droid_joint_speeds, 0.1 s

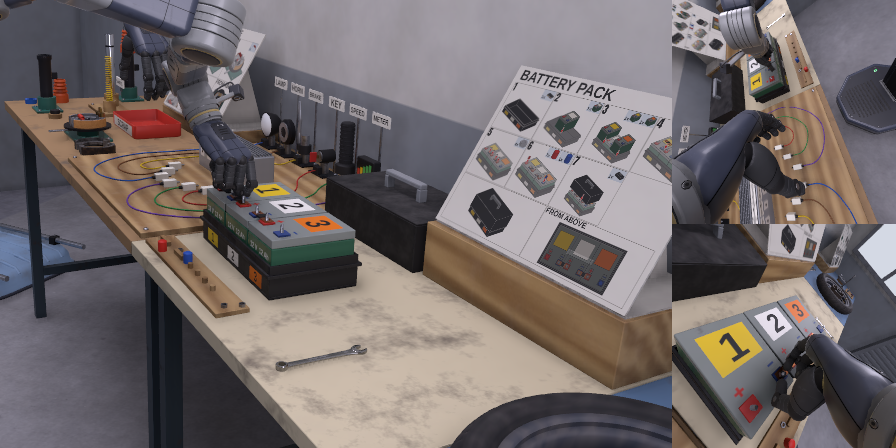R joints 5 68 -107 71 53 -99 146, 478 -84 103, 0 0 -100, 32 -95 0, 7, tips 18 30 106, 18 61 107, 6 45 63, -10 43 56, -22 42 51. L joints 68 67 -79 99 85 -88 -47, 420 271 251, -7 25 -97, -25 93 26, 85, tips 15 3 124, 21 -97 125, 4 -97 125, -12 -98 122, -27 -94 107. Torso joints 685. Base. Camera -91 -1344 534, 50 80 -32, 86 -51 6

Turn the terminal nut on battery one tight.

[0.06, 0.03, -0.08, 0.13, -0.09, 0.08, -0.15, 0.92, 0.000, 0.000, 0.000, 0.000, 0.000, 0.000, 0.000, -0.007, 0.022, 0.000, -0.003, 0.021, 0.000, 0.000, 0.000, 0.00, 0.00, 0.00, 0.00, 0.00, 0.00, 0.00, 0.11, 0.000, 0.000, 0.000, 0.000, 0.000, 0.000, 0.000, 0.000, 0.000, 0.000, 0.000, 0.000, 0.000, 0.000, 0.000, 0.000, 0.000, 0.000, 0.00]
